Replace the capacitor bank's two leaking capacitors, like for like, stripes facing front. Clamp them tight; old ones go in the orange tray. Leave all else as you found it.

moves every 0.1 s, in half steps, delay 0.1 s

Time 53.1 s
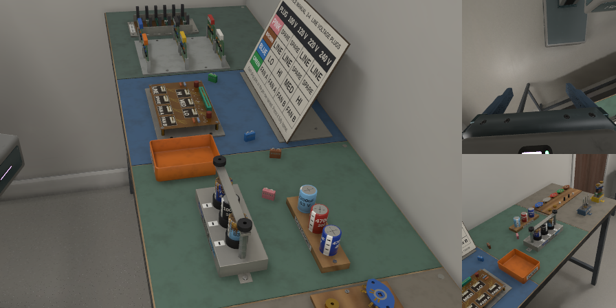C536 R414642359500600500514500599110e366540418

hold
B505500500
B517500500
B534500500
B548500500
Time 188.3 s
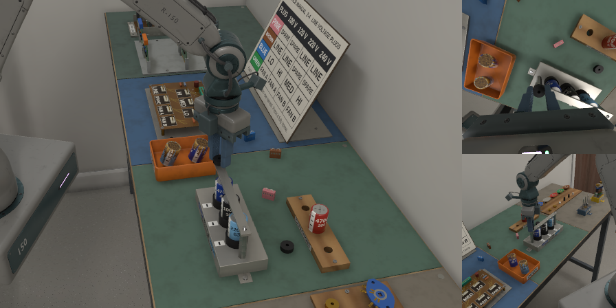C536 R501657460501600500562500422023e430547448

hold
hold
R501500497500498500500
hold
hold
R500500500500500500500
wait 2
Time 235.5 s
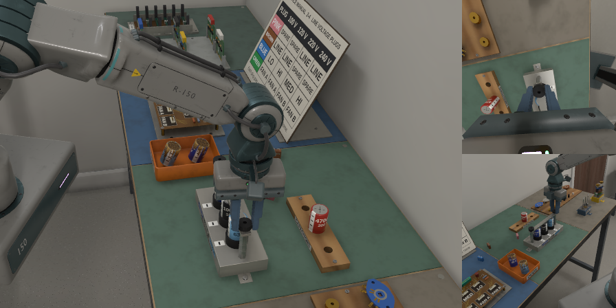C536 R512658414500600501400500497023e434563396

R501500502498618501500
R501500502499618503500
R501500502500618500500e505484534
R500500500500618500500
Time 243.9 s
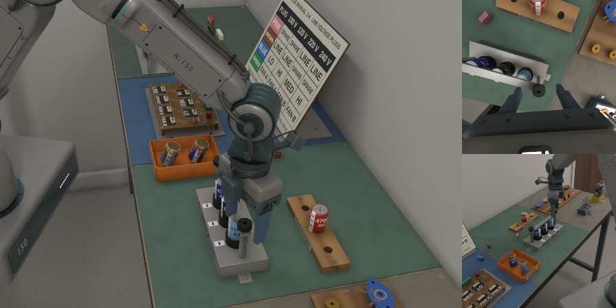C536 R512657414500600500559500419070e439553431

R487428494500492500500
R471416486500478500500
R451426475500448500500
R436446468500418500500
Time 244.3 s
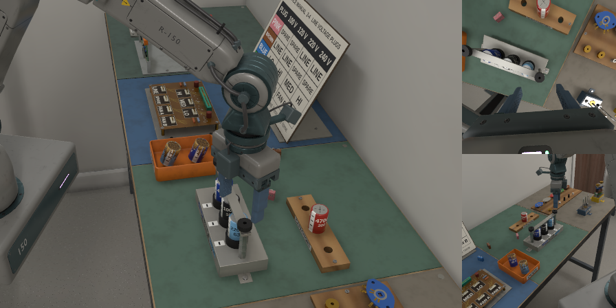C536 R509643412500600500567500426070e433549432

R423464461500402500500
R417472460500398500500
R418476462501404502500
R428480467501416502500
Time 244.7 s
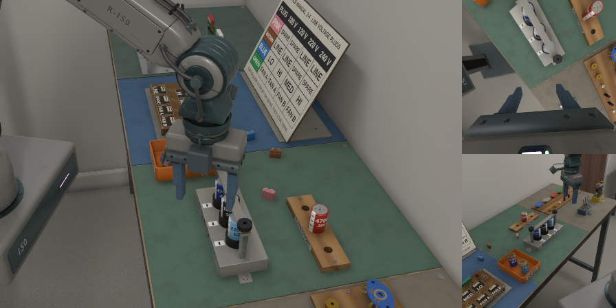C536 R495636406501600500597499475070e418542430

R446484473501436502500
R464490481500456500500
R482494492500476500500
R494498497
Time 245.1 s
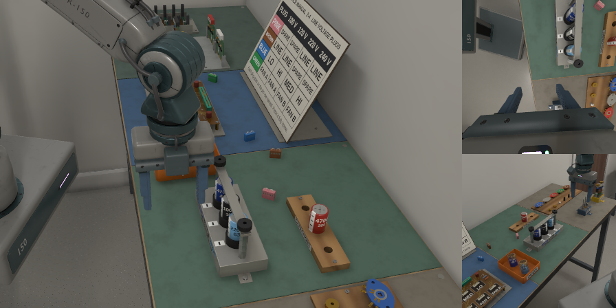C536 R483633400500600500597500525070e409539430

hold
hold
hold
hold
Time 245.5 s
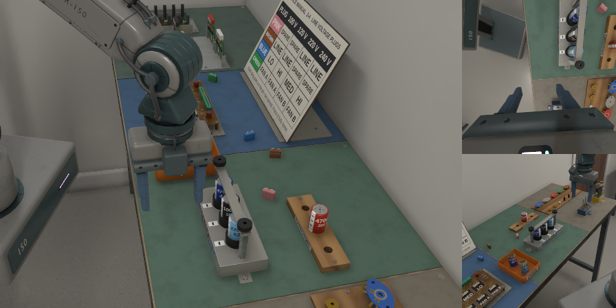C536 R482632400500600500596500526070e408539430

hold
hold
hold
hold
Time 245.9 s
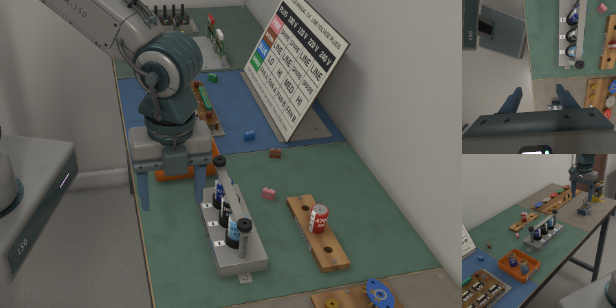C536 R482632400500600500597500526070e408539430

hold
hold
hold
hold
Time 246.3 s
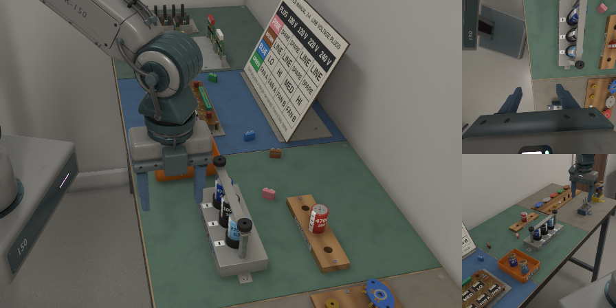C536 R482632400500600500597500526070e408539430

done
